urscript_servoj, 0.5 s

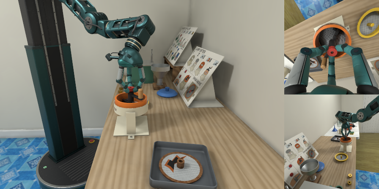R joints -4 45 49 -40 -103 -82, 599 -32 170, 0 0 -100, 19 98 0, 20, tips 0 -18 151, 18 10 151, -14 8 150. Torso joints 755. Base. Camera 1068 -532 412, -59 72 -36, 77 63 0
servoj([-0.0718, 0.7935, 0.8630, -0.6934, -1.7999, -1.4242])
rq_move(220)
set_thumb([0.000, -0.018, 0.151])
set_index([0.018, 0.010, 0.151])
set_middle([-0.014, 0.008, 0.150])
set_torso([0.755])
set_base([0.000, 0.000, 0.0000])

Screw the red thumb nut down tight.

servoj([-0.0724, 0.8011, 0.8500, -0.6877, -1.8362, -1.3778])
rq_move(246)
set_thumb([0.000, 0.010, 0.134])
set_index([-0.016, -0.010, 0.124])
set_middle([0.015, -0.010, 0.126])
